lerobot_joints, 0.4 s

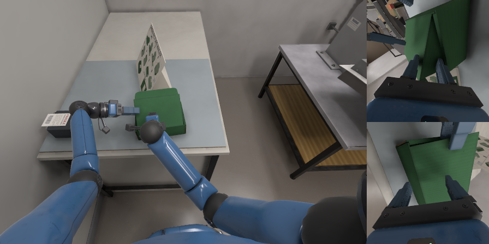R joints -38 17 101 -24 -82 122, 575 61 122, 68 2 -74, 74 3 68, 85. L joints 14 32 66 64 -93 -29, 657 152 132, 22 -87 -44, 48 49 -73, 45. Torso joints 726. Base. Camera 103 -8 763, 59 -7 -80, -12 -99 0
{"right_j1.pos": -38.2, "right_j2.pos": 16.7, "right_j3.pos": 100.8, "right_j4.pos": -23.8, "right_j5.pos": -81.8, "right_j6.pos": 121.7, "right_grip.pos": 91, "left_j1.pos": 13.8, "left_j2.pos": 32.0, "left_j3.pos": 66.0, "left_j4.pos": 64.3, "left_j5.pos": -92.9, "left_j6.pos": -28.7, "left_grip.pos": 48, "t1.pos": 726.0, "forward.pos": 0.0, "left.pos": 0.0, "turn_left.pos": 0.0}

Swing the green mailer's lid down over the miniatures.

{"right_j1.pos": -37.9, "right_j2.pos": 15.8, "right_j3.pos": 96.9, "right_j4.pos": -26.0, "right_j5.pos": -74.4, "right_j6.pos": 124.1, "right_grip.pos": 91, "left_j1.pos": 13.8, "left_j2.pos": 32.0, "left_j3.pos": 65.9, "left_j4.pos": 64.3, "left_j5.pos": -92.9, "left_j6.pos": -28.8, "left_grip.pos": 47, "t1.pos": 726.0, "forward.pos": 0.0, "left.pos": 0.0, "turn_left.pos": 0.0}
